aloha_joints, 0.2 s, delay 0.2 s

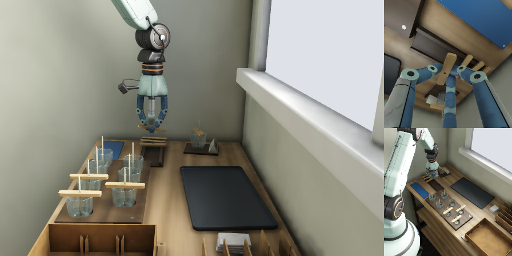R joints -31 38 98 -6 38 -55, 433 275 91, 0 0 -100, -1 100 0, 14, tips 0 -20 148, 9 7 148, -7 11 148. Torso joints 282. Base. Camera 475 -847 390, 6 96 -26, 100 -6 4
[-0.545, 0.658, 1.706, -0.107, 0.663, -0.952, 0.10, 0.000, -0.020, 0.148, 0.009, 0.007, 0.148, -0.007, 0.011, 0.148, 0.282, 0.000, 0.000, 0.000]

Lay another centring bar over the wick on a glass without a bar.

[-0.410, 0.513, 1.895, -0.089, 0.617, -1.097, 0.09, 0.000, -0.019, 0.147, 0.008, 0.005, 0.147, -0.007, 0.011, 0.148, 0.282, 0.000, 0.000, 0.000]
